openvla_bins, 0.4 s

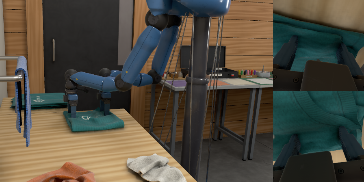R -191 122 1864, -4 97 23, -38 -22 90, 80. L -372 133 1793, -4 97 23, -38 -23 90, 79. Base. Camera 1384, 4 -97 -23

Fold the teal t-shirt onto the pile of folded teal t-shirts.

128 131 128 128 126 128 189 128 130 129 127 128 128 188 128 128 128
